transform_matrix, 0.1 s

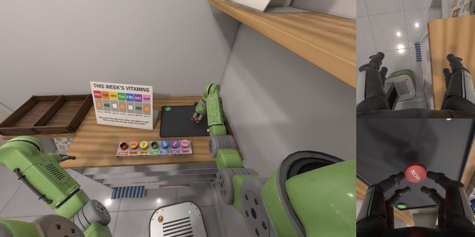R 636 -239 57, 12 25 -96, -91 41 0, 43, tips 18 -29 147, 18 30 147, -18 19 145, -18 -19 145. L 384 503 108, 8 27 -96, 96 -29 0, 126, tips 18 74 147, 18 -74 147, -18 -74 147, -18 74 147. Base. Camera 110 -14 697, 64 -12 -76, -19 -98 0
right matrix: -0.393 -0.912 0.118 0.636 -0.876 0.411 0.253 -0.239 -0.279 -0.004 -0.960 0.057; gripper: 0.043; thumb: 0.018 -0.029 0.147; index: 0.018 0.030 0.147; middle: -0.018 0.019 0.145; ring: -0.018 -0.019 0.145
left matrix: 0.276 0.958 0.080 0.384 0.920 -0.287 0.267 0.503 0.279 0.000 -0.960 0.108; gripper: 0.126; thumb: 0.018 0.074 0.147; index: 0.018 -0.074 0.147; middle: -0.018 -0.074 0.147; ring: -0.018 0.074 0.147
base: 0.000 0.000 0.000

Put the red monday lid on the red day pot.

right matrix: -0.394 -0.912 0.114 0.633 -0.876 0.410 0.254 -0.226 -0.279 0.000 -0.960 0.085; gripper: 0.028; thumb: 0.018 -0.024 0.145; index: 0.018 0.022 0.145; middle: -0.018 0.021 0.145; ring: -0.018 -0.022 0.145
left matrix: 0.276 0.958 0.079 0.384 0.920 -0.287 0.266 0.503 0.277 -0.001 -0.961 0.108
